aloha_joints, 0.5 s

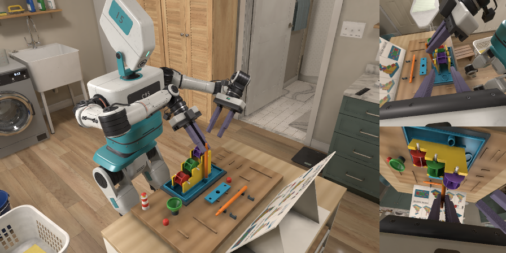R joints 108 19 -92 119 -117 97 -76, 490 -42 203, 70 -7 -71, 11 99 0, 13. L joints 68 38 -44 95 -73 91 -42, 463 73 209, -9 -70 -71, -99 12 1, 48. Torso joints 323. Camera 987 -792 832, -52 69 -51, 81 59 -3
[1.192, 0.664, -0.768, 1.656, -1.277, 1.585, -0.725, 0.38, 1.878, 0.329, -1.613, 2.069, -2.039, 1.686, -1.325, 0.10, 0.323]

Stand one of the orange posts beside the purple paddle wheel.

[1.192, 0.664, -0.768, 1.656, -1.277, 1.585, -0.725, 0.38, 1.877, 0.328, -1.614, 2.069, -2.041, 1.685, -1.324, 0.20, 0.323]
